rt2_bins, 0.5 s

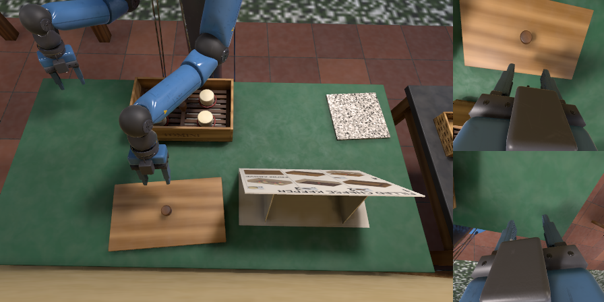R 384 -301 133, 17 -5 -98, 69 -71 15, 56. L 622 105 119, 32 11 -94, 32 -95 0, 56. Base. Camera 779 359 847, -38 -10 -92, -27 96 1

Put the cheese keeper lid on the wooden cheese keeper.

0 128 128 128 128 128 128 103 185 154 102 131 117 132 102 128 128 128
